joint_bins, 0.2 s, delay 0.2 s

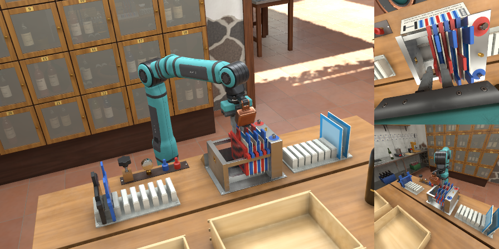R joints -36 -6 90 0 96 24, 491 311 1113, 0 0 -100, -20 98 0, 20. Base. Camera 1771 101 1829, -89 1 -46, 7 99 -12

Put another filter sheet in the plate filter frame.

117 134 121 128 129 139 45 128 128 128
